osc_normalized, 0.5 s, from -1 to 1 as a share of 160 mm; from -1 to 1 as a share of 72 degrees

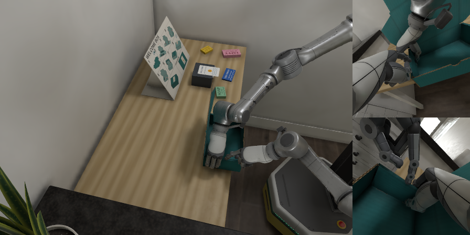R 695 193 815, 8 12 -99, 20 97 14, 5, tips 16 36 134, 25 56 135, 6 58 134, -12 62 130. L 581 204 855, 10 -12 -99, -99 -6 -9, 0, tips 27 -85 102, 31 -121 130, 5 -44 69, -11 -40 63. Base. Camera 817 812 1806, 5 -66 -75, -100 -7 0

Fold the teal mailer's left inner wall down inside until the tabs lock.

[0.009, -0.010, -0.006, 0.000, 0.000, 0.000, 1.00, 0.006, 0.001, 0.001, 0.000, 0.000, 0.000, 0.000, 0.000, 0.000, 0.000, 0.000, 0.000, 0.009, -0.008, -0.008, 0.001, 0.000, 0.000, 1.00, 0.000, 0.000, 0.000, -0.003, 0.021, 0.012, 0.000, 0.000, 0.000, 0.000, 0.000, 0.000, 0.425, -0.297, 0.001]
